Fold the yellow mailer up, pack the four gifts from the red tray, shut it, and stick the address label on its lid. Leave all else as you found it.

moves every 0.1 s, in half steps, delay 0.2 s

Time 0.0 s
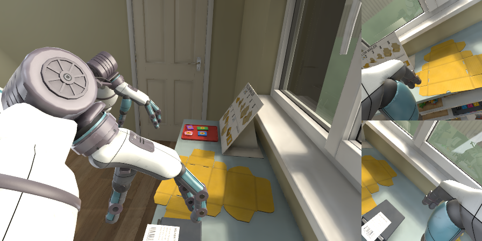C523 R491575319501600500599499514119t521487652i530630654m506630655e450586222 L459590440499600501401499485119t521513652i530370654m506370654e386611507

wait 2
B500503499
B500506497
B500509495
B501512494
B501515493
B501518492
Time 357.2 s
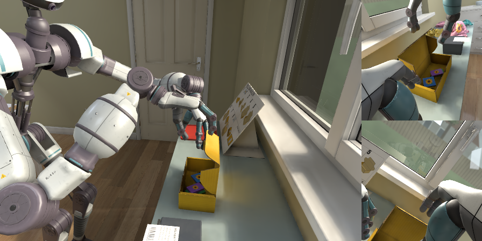C523 R516582414537593495592463487071t521512654i530604655m506604655e407606349 L510612455472594480441499580119t521514652i530370653m506370655e450584580

L494534495
L498526499
L500524500
L500516500
hold
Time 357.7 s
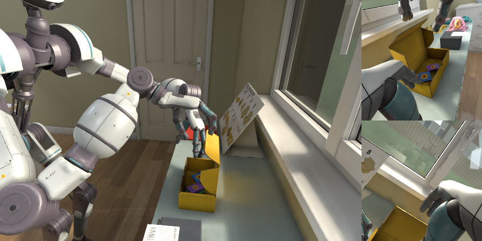C523 R516582414537593495592463487071t521512654i530604655m506604655e407606349 L507621453472594480441500581119t521514652i530370653m506370655e447588580

hold
Li498502501
hold
R524500496501500508500e522482502 L500512500
R564502491502500523500e557462516 L500516500
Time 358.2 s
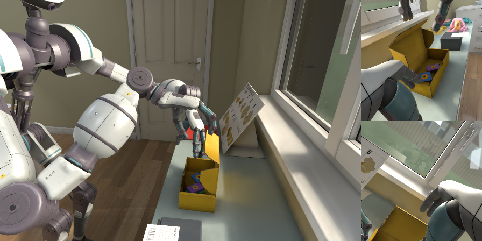C523 R515582414537593495592463487071t521512654i530604655m506604655e407606349 L507622453473594478441502580119t521514652i531369653m506370655e446589580

R588510487506500534500t500498500i500503500m500503500 L500518500
R586528490506500536500 Li498503501
R562540491506500534500i500502500
R536546494504500527500
R517544496503500521500i500501500 Li497504501
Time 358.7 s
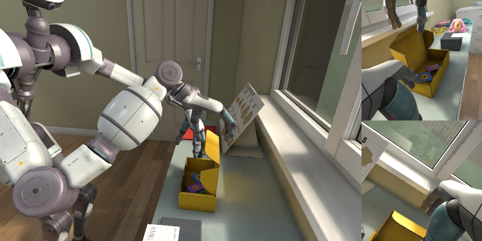C523 R530586413515599498598485486075t521511654i530606655m506606655e419598354 L507622453474594477441503581119t521514652i531369653m506370655e445589581

R504538498503500513500t500504500i500498500m500498500 Li497504501
R500528500501500506500t500500499i500499500 Li497504501
R500526500500500503500t500501500m500499500 L500516500
R486520501500500503500t500507500i500495500m500496500
R461510504500500503500t500501500i500500499m500499500 Li497504501
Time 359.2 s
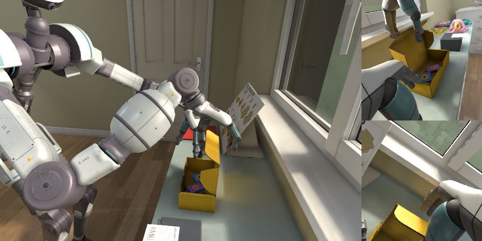C523 R532595412501600500599498486073t521512653i530605655m506605655e423597358 L507622453474594477441503580119t521514652i531369653m506370655e445589581

R448500506t500499500i500499500e477512481 Li496505501
R454498506
R465502505
R471506504
R478504505
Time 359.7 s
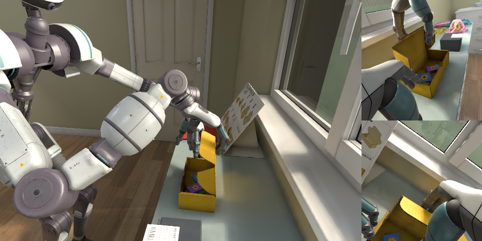C523 R522596413501600500599499486072t521512653i530605655m506605655e418600356 L507622453474594477441504581119t521514652i530369653m506370655e445589581

R487504503m500499499 Li497506501
hold
Rm500498499 Li497508502
Li497513504
R500502500 Li497515504
R485508503i500498500m500497500
